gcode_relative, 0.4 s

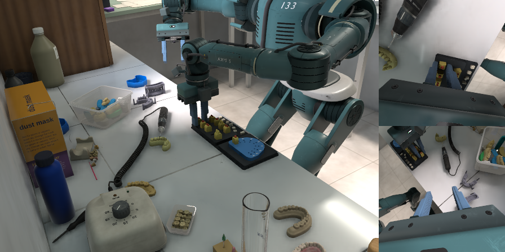R 396 -181 142, 32 54 -77, 86 -51 0, 50. L 452 70 32, 0 0 -100, -100 -1 0, 22. Base. Camera 895 838 515, -41 -77 -49, -87 50 -6

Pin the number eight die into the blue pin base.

T2 G91 G1 X0.0 Y-0.2 Z2.9 A0.0 B0.0 C0.0 S0.0
